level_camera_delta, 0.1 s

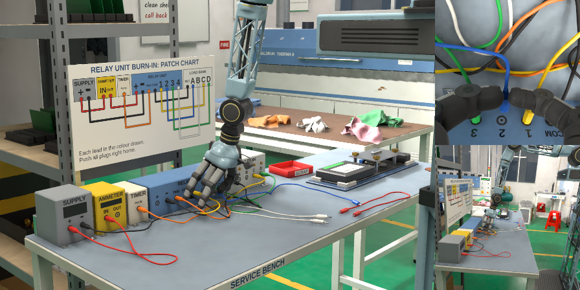R -12 522 1725, -23 96 14, -67 -6 -74, 4, tips 0 -17 158, 30 94 176, 0 11 161, -30 98 175. Base. Camera 571, 0 21 98, 100 1 0

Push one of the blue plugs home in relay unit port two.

R494499505500510501496t500512493i500500501m500482488r500496502 B500500500
